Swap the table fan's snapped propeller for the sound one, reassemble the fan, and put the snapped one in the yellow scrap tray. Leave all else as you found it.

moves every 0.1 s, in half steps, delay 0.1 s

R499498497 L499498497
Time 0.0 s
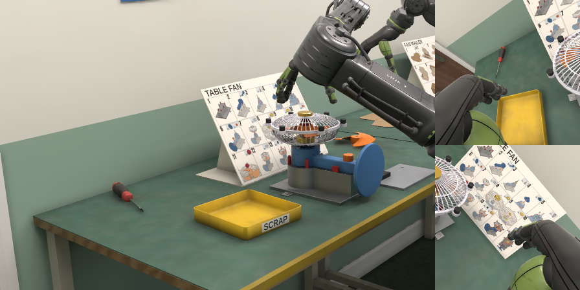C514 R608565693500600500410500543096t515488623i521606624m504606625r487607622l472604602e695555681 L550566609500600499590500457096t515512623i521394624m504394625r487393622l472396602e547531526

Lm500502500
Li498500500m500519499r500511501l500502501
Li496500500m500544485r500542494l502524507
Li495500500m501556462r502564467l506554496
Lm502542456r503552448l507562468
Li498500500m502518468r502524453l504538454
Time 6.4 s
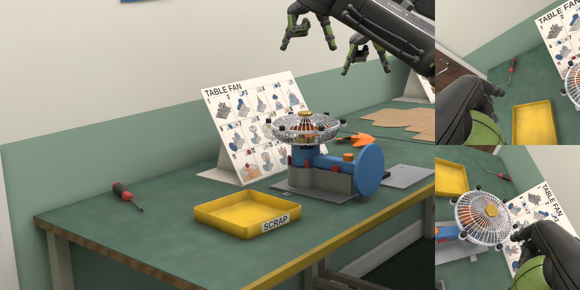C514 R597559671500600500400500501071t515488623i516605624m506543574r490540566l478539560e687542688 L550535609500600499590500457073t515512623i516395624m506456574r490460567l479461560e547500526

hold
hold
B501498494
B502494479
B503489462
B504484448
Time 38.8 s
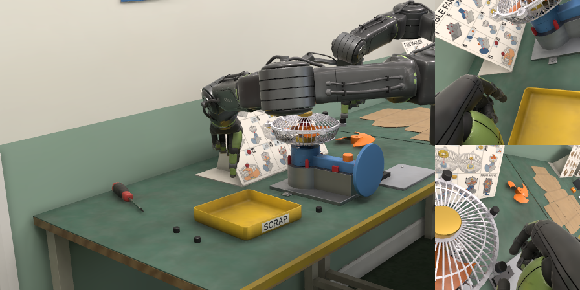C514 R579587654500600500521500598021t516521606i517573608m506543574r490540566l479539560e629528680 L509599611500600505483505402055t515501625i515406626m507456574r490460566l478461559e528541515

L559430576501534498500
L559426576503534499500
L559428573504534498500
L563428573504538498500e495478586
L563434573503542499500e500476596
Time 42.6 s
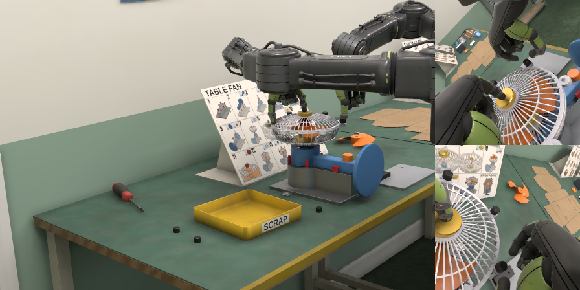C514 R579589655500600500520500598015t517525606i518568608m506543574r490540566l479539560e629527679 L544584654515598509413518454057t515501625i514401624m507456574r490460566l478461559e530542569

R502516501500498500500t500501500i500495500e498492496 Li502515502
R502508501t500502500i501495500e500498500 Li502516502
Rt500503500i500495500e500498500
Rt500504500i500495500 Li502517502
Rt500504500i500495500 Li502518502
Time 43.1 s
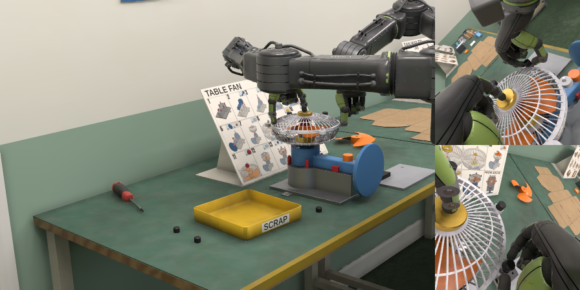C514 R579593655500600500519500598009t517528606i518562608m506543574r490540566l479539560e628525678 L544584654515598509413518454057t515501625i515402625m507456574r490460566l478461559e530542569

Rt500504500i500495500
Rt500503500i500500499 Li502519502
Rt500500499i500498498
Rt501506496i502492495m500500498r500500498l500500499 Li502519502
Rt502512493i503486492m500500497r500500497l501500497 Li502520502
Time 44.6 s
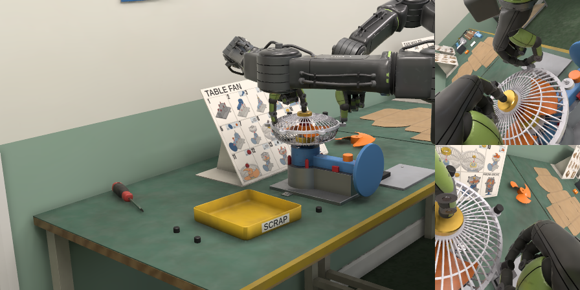C514 R579590655500600500520500598001t517535605i518557608m506544565r491541558l479539552e628519676 L544584654516598509413518454055t515501625i515406625m507456574r490460566l478461559e531542569

Rt502514493m500501498r499501499
hold
hold
R503486499t502512494i503486491r500501499l500501499
R509472505500496500500t502510495i503488492
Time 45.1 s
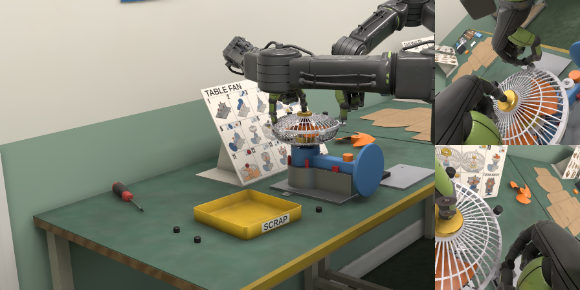C514 R579590655500600500519500598001t517535605i518557608m506545563r490541557l479541551e629518676 L544584654516598509413518454055t515501625i515406625m507456574r490460566l478461559e531542569

R530474520500480500500t501508496i502489493r500502499e543472521
R550486537500464500500t501507497i502490494e572470539
R555518548500450500500t501506497i502491495e585492549
R550552549498442499500t501505497i502492495
R535584547498436499500t501505498 Li501519501
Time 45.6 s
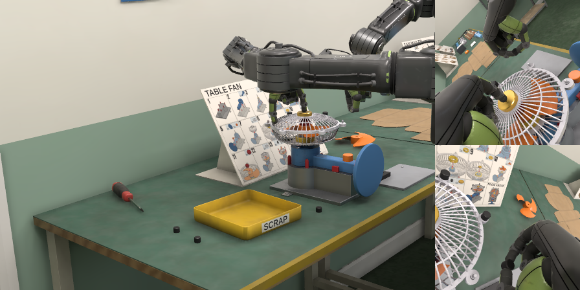C514 R589589663500600500489500599001t518534606i518557608m506545563r490543556l478542551e647516687 L544584654516598509413518454055t515501625i515406625m507456574r490460566l478461559e531542569

R521604543500432500500i501492496
R514612543499430502500t500504498e572564539
R508610545499430502500i501493496e583582536
R503606553499428502500e596602530
R500598561501432503500e592592518
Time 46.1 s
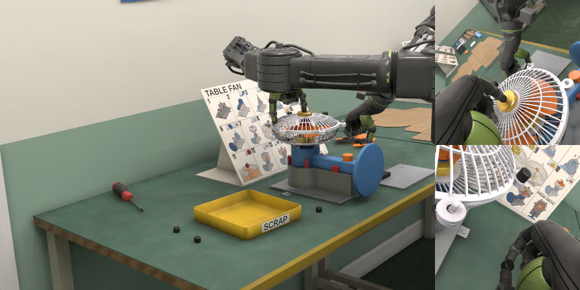C514 R594618676501600499430501572002t518534606i518557608m506545563r490543556l478542550e669537698 L544584654516598509413518454055t515501625i515406625m507456574r490460566l478461559e531542569

R500586549501452503500e555570505 Le501504503
R500574528501474503500
R495550511502488501500
R496526502
hold
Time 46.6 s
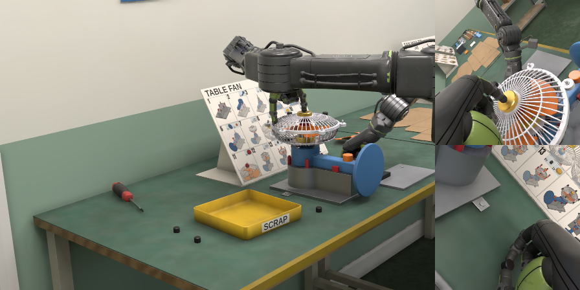C514 R594637685501600500411500546002t518534606i518557608m506545563r490543556l478542550e675549699 L544584654516598509413518454055t515501625i515407626m507456574r490460566l478461559e531542569

R499502497 Li501517501
hold
hold
Rt500502499i501497499
R499500497t500501500i500499500
Rt500498500i500502500
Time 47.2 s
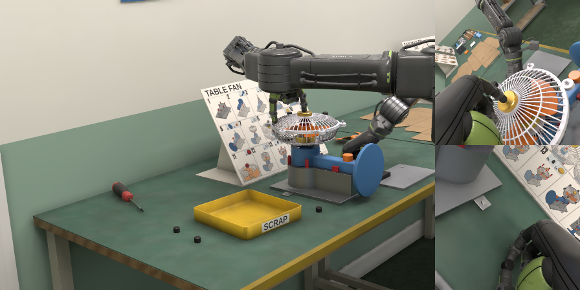C514 R594637685500600501411500546002t518533606i519557607m506545563r490543556l478542550e675549699 L544584654516598509413518454055t515501625i515407626m507456574r490460566l478461559e531542569

R498496499t500495501i499504500
R498480499t499489500i498512500m500499503r500499502l500499501
R497458501t499486500i498515500m500500506r500496504l501498505 Li501516501
R490432501500504500500t499492499i499510500m500498507r500499505l500499504
R482412503t500498500m500500506r500499503l501498504e503446499
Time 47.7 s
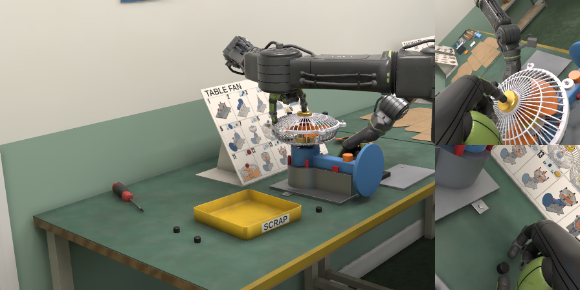C514 R593631685500600500411500546021t517521607i517571607m506544567r490541559l478540553e677544699 L544584654516598509413518454055t515501625i515406626m507456574r490460566l478461559e531542569

R476400504500506500500m500500505r500501505l500499504e497436498 Le504498500
R472390504498508499500t500501500l501499504e494432494
R466386503500510500500m500500502l500501503e485436491 Li502516501
R462394498501514498500m500500501r500500502l501500502e474442489
R453398493501520498500l500500501e457444486
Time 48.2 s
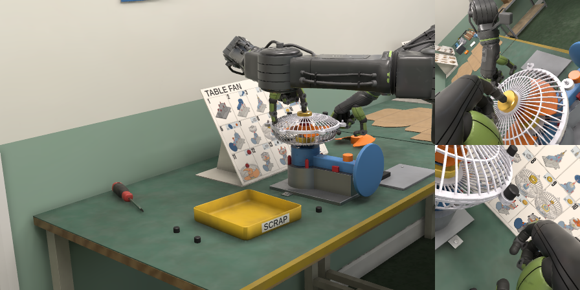C514 R586603686499600500415499553022t517521606i517573607m506544573r490541564l479539559e674527697 L544584654516598509413518454055t515501625i515406625m507456574r490460566l478461559e531542569

R449410488500524500500m500500501r500499501e446448481
R452436483500522500500r500499501
R460464478500514500500 Li501516501
R468492476
R477508477500500500500
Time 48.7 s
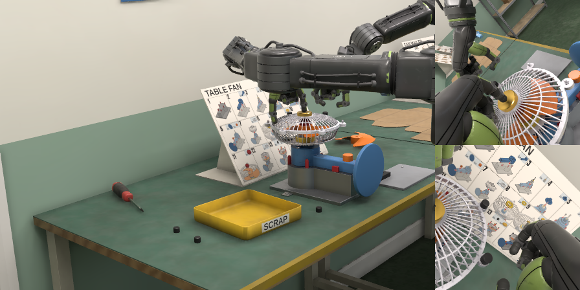C514 R574586682499600500425500567022t517521606i517573607m506543574r490540566l478539560e661519693 L544584654516598509413518454055t515501625i515406625m507456574r490460566l478461559e531542569

R488510486
R496502495500498500500
hold
hold
hold
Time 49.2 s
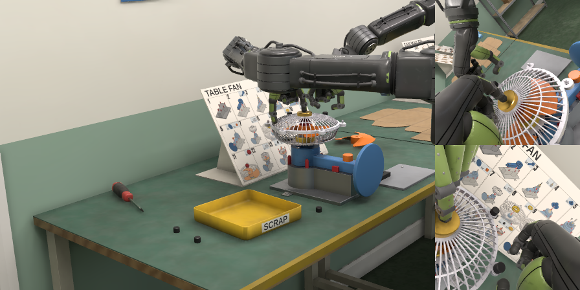C514 R571587679500600500425500566022t517521606i517573607m506543574r490540566l478539560e659519693 L544584654516598509413518454055t515501625i515406625m507456574r490460566l478461559e531542569

hold
R498500499
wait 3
R499512497t500505500i500495500
R498524496500502500500
R499526497i500495500
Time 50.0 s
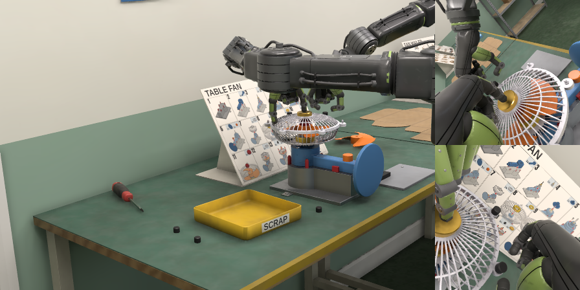C514 R571590679500600500425500566017t517524606i517569608m506543574r490540566l478539560e657521693 L544584654516598509413518454055t515501625i515406625m507456574r490460566l478461559e531542569

R501518498i500495500
R501508498t500501500i500495500
Rt500497500i501495500
Ri501495500
Ri501495500
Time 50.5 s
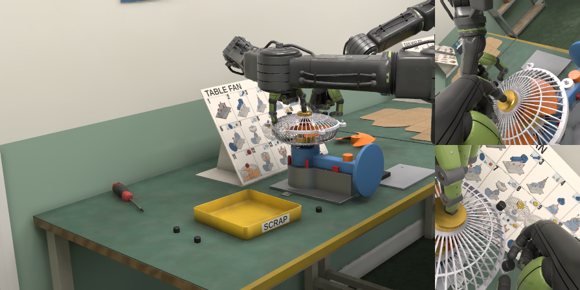C514 R571593679500600500425500567013t517524606i518562608m506543574r490540566l478539560e657522693 L544584654516598509413518454055t515501625i515406625m507456574r490460566l478461559e531542569

Ri500495500
Rt500502499i500499499
Rt501507498i501495497m500500498r500500498l500501499
Rt501513496i502490494m500500497r500500497l501500497
Rt502516495i503486492m500500497r500500497l501501497
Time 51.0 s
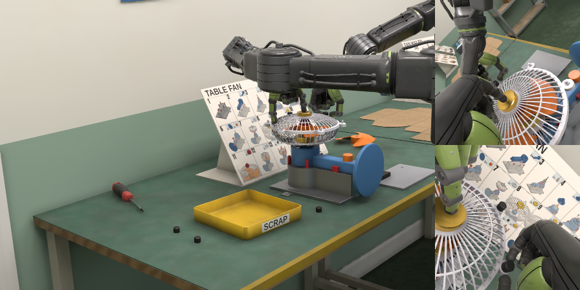C514 R571593679500600500425500567005t517530605i519557606m506543573r490540564l478539558e657522693 L544584654516598509413518454055t515501625i515406625m507456574r490460566l478461559e531542569

Ri502489493m500500497r500500497
Rt502515494i503485492m500500497r500500497l501500498
R498498499m500500497r500500497l500500498
R497496498i501483490m500500497r500500497l500500498
R498494499m500500497r500500497l500500498
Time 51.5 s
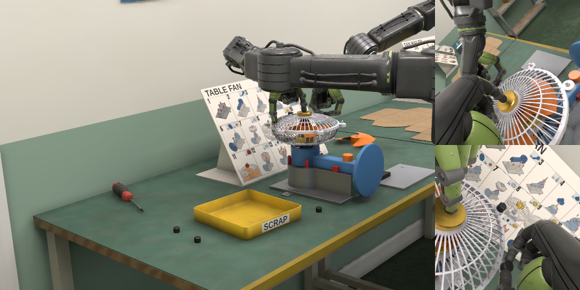C514 R571592679500600500425500566003t517533606i519557608m507544568r490540560l479540555e657522693 L544584654516598509413518454055t515501625i515406625m507456574r490460566l478461559e531542569

R498492499
R498490499t502514491i503483488m500500497r500501498l500501498
R498488499
R498486499
R498486499m500501498r499501499l500501499
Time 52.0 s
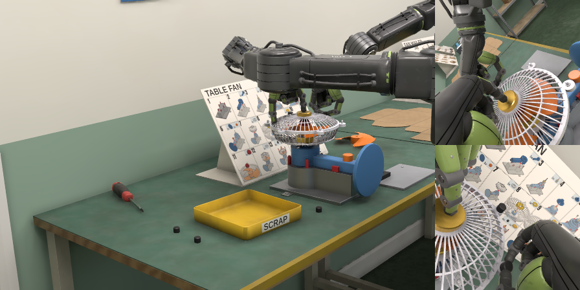C514 R571591678500600500425500566002t518533607i519557609m507544564r490541557l479541552e657521693 L544584654516598509413518454055t515501625i515406625m507456574r490460566l478461559e530542569

hold
hold
Rr500501499
Li501515502
hold
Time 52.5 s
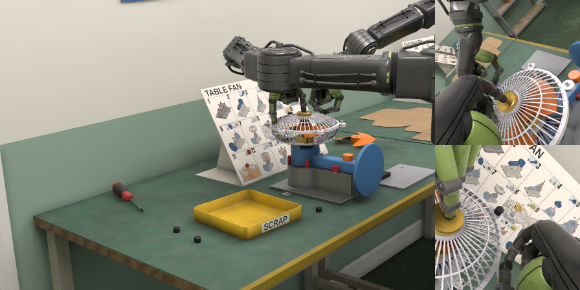C514 R571590678500600500425500566002t519533606i519557609m507545563r490542556l478541551e657521693 L544584654516598509413518454055t515501625i515406625m507456574r490460566l478461559e531542569

R501502498 Li501515502
R503502499
R503502499t499513492r500501500 Li502515501
hold
hold
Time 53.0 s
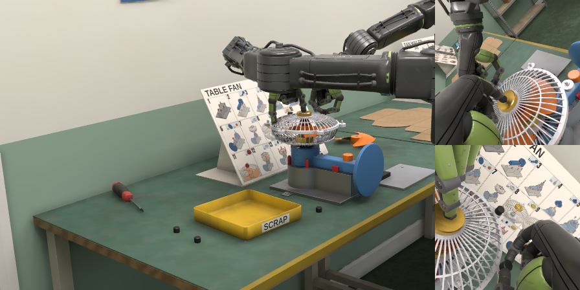C514 R571590678500600500425500566002t519533606i519557609m507545563r490543556l478541551e657521693 L544584654516598509413518454055t515501625i515406626m507456574r490460566l478461559e530542569

R502490501t499510494i503485490l500500499e500488496
R504480505500498500500t498507495i502487491 Li502515501
R512480519500486500500t498506496i502488492 Li502515500
R525492536500474500500t498505497i502489493
R533522550500466500500t498504497i499490493
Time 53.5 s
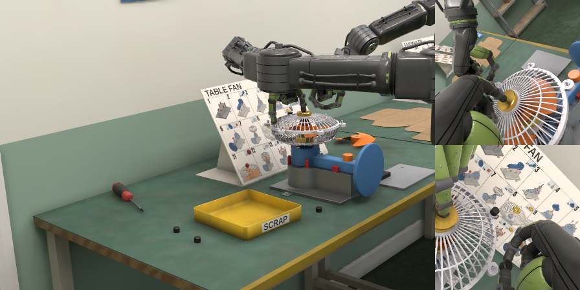C514 R573587683500600500419500559002t517533607i523557609m507545563r490543556l478541551e664520694 L544584654516598509413518454055t515501625i515405625m507456574r490460566l478461559e530542569

R537554555500460500500t500502497i497492494
R529582545500462500500t500501498i502492495r500500499e542548516
R522598532500466500500e523548512
R516604524500472500500t500502498i502492495e508554510 Li501514502
R513608522499478502500t500503498i502491495e500554507 Li501514502
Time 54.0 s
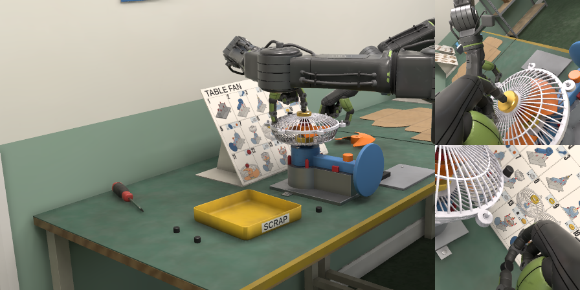C514 R581609694501600500404501529003t518532606i519557608m507545563r490543555l478541550e674533698 L544584654516598509413518454055t515501625i515406625m507456574r490460566l478461559e531542569

R510608522499486502500e488554504
R506602520500492500500i500492495e480554502
R503584511i500492495e481546500 Le501502505
R502564504e487540499 Le501502505
R500536500e494526499
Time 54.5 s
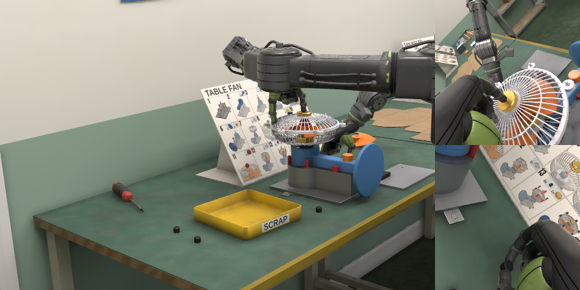C514 R582635699501600500402501522003t518533606i519557608m507545563r490543555l478541550e670546699 L544584654516598509413518454055t515501625i515406625m507456574r490460566l478461559e530542569

R500520500e498514499
R498506499502500501500e498508499
Re496502500 Li502514502
hold
hold
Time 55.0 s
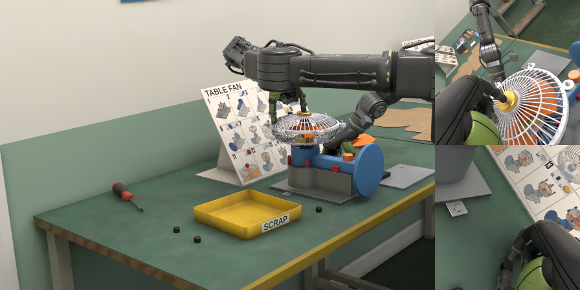C514 R582637699500600500402500522003t518532606i519557608m507545563r490543555l478541550e669548698 L544584654516598509413518454055t515501625i515406626m507456574r490460566l478461559e530542569

R500502500 Li502514501
R500504500
R501504498
hold
hold
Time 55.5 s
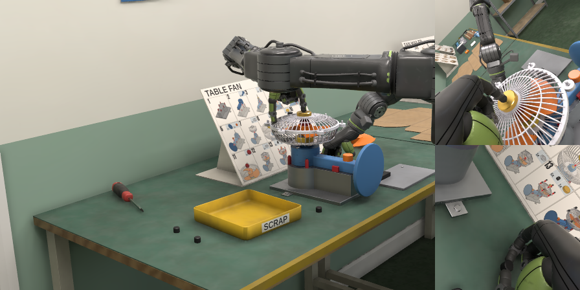C514 R582637699500600500402500522003t518533606i519557607m507545563r490543555l478541550e669548698 L544584654516598509413518454055t515501625i515406626m507456574r490460566l478461559e530542569

R501502498t499501499i500496498
Rt500500501i500499500
R501500498t500498500i500502500
R503496499t500496500i500504500
R501482498t499489499i499513499m500499503r500499502l500499501
R496460500t498487500i498516500m500499506r500498506l500499503
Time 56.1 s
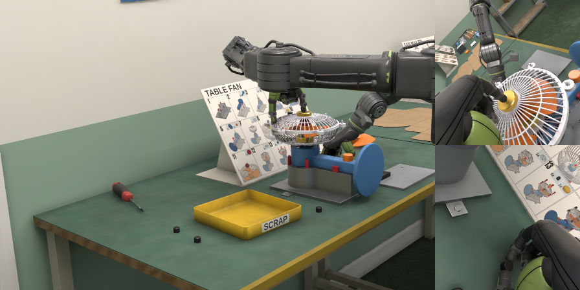C514 R582637699500600500402500522007t518529606i519560607m507545563r490543555l478541550e669547699 L544584654516598509413518454055t515501625i515406626m507456574r490460566l478461559e531542569

R480438502500494500500t498493500i498511500r500499504l501498506e497468501 Li501514501e502500504
R462424501500488500500m500500506r500498504l501499504e485466498
R444414499500482500500t500502500m500500506r500499505e468462495
R436410498500480500500i500499500l500500502e462470493
R432406492500478500500r500501503e463476492
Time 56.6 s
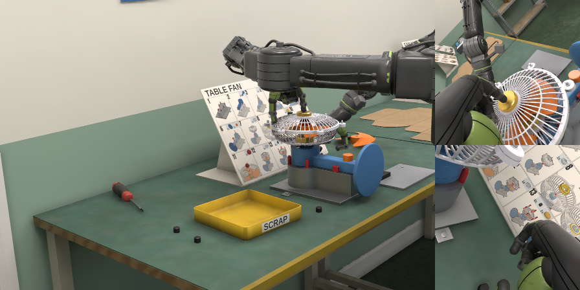C514 R573618699500600500401500512022t516521606i517573607m507543572r490540563l478540556e665538698 L544584654516598509413518454055t515501625i515406625m507456574r490460566l478461559e531542569

R436404487500476500500r500500502e457480490
R439404484500476500500l500500502e453484488 Li501513501
R440404483500476500500e451482484
R446416477500476500500e448484482
R451432473500476500500m500500501l501500501e449488481
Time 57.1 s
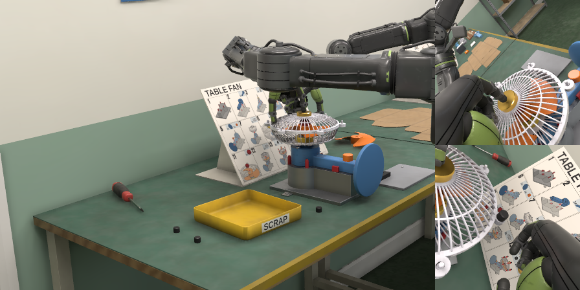C514 R555592695500600500401500489021t517522606i517572607m507543574r490540566l478539559e652532694 L544584654516598509413518454055t515501625i515406625m507456574r490460566l478461559e530542569

R460464469500478500500
R471492464500480500500
R479508461500484500500
R483510466499486502500 Li502514501
R491508480
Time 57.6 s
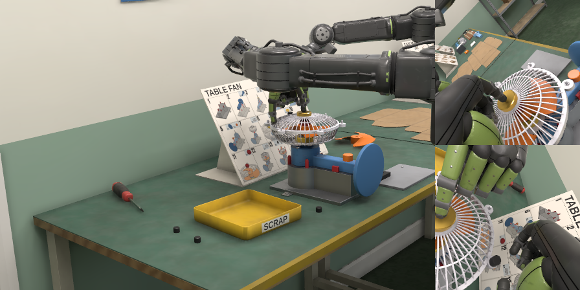C514 R546587685500600500404500471021t517522606i517572607m507543575r490540566l479539559e643534690 L544584654516598509413518454055t515501625i515405625m507456574r490460566l478461559e530541569

R499502495500498500500
hold
Li501515502
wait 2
Li502515501
R502496501
hold
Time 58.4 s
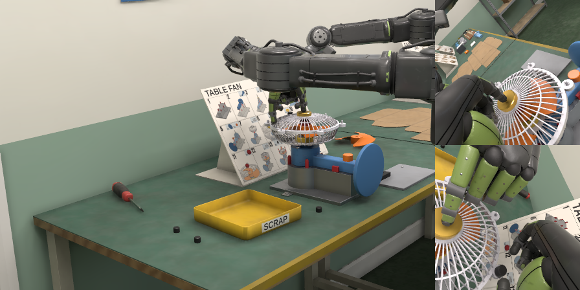C514 R546587684500600500405500468021t517522606i517572607m507543575r490540566l479539559e643534690 L544584654516598509413518454055t515501625i515405625m507456574r490460566l478461559e530541569

hold
hold
R503514499500504500500t501505500i501495500
R504526500500506500500
R503526502500504500500
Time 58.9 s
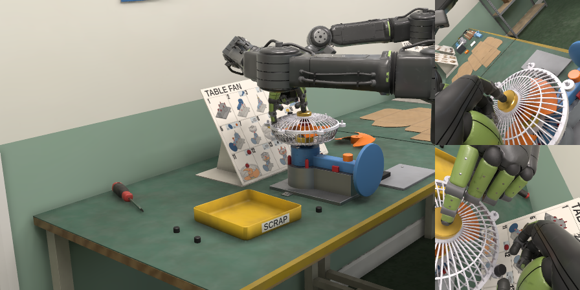C514 R546589684500600500405500470018t517524606i517570607m507543575r490540566l479539559e643535690 L544584654516598509413518454055t515501625i515406625m507456574r490460566l478461559e530541569

R503518502t500502500i500496501
R502508501i500496501
Rt500502500i500495500
Rt500503500i501495500
Rt500504500i501495500
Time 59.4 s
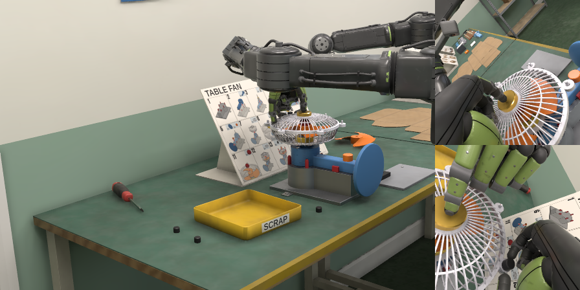C514 R546593685500600500404500471010t517528606i518563608m507543575r490540566l479539559e643537691 L544584654516598509413518454055t515501625i515406625m507456574r490460566l478461559e530541569

Rt500504500i500495500
R501500498t500503500i500499500
Rt500503500i500500499
Rt500503500
hold
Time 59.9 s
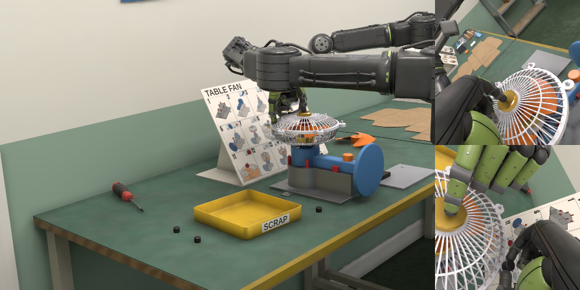C514 R546593684500600500404500471003t517534607i518561608m507543575r490540566l479539559e643537691 L544584654516598509413518454055t515501625i515406625m507456574r490460566l478461559e530541569

Rt501504497i501493497m500500498r500500499l500500499
Rt502510494i503487493m500500497r500500497l500500497 Li501515502
R500496500t502515491i503483490m500500497
R501494498m500500497r500500497
R502492497t501516490i502483490m500500497r500500497l501501498
R503488495500500500500i501483490m500500497l501501498
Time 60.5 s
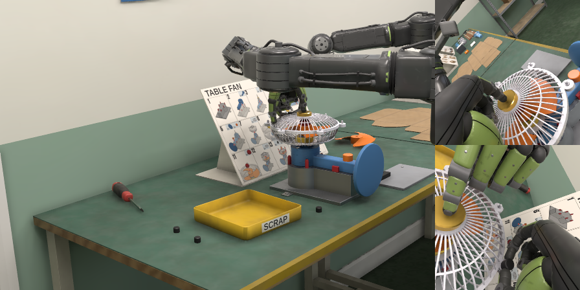C514 R546593685500600500404500472003t519533607i521560608m507544571r490540563l479539556e643537691 L544584654516598509413518454055t515501625i515405626m507456574r490460566l478461559e530541569

R502486497m500500497r500500497l501501498
R499484497t503517489m500500497r500500497l500500498e495488497
R499482497
Rm500500497r500501497l500500498 Li501516501
Rt502517490i504483489m500500497
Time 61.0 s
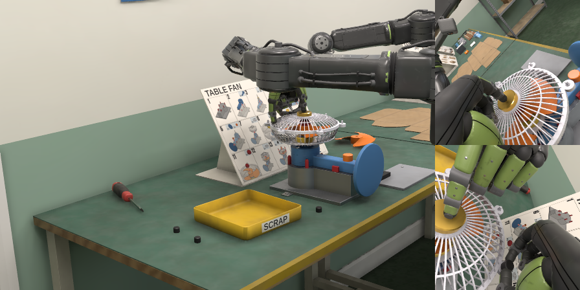C514 R546590684499600500404499472001t518534606i518558608m507544566r491540559l479540553e644534691 L544584654516598509413518454055t515501625i515405626m507456574r490460566l478461559e530541569

hold
Rm500501498r499501499l500501499
hold
hold
R502486501t501514492i503485491r500502499 L501512498495502509500
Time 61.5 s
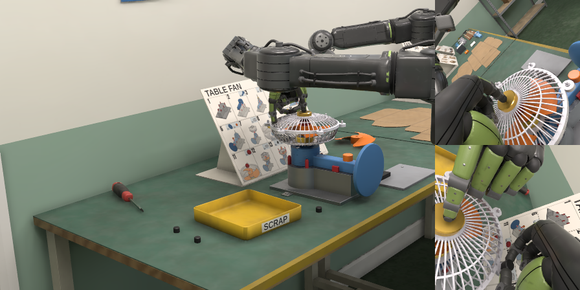C514 R546590684500600500404500472002t518534606i518558609m507545563r490541556l478541551e643535690 L544584654516598509413518454055t515501625i515406626m507456574r490460566l478461559e530541569

R503476507500502500500t501512494i503487492 L504500500
R507484527500508500500t500511495i502488493 L506486501496504507500
R512504545500514500500t500510496i502489494 L505472499496502507500
R526536553500518500500t500509496i502490495 L505466499497492505500i501502500
R543566552502520501500i502491495e534526518 L507466500498478503500i499489499
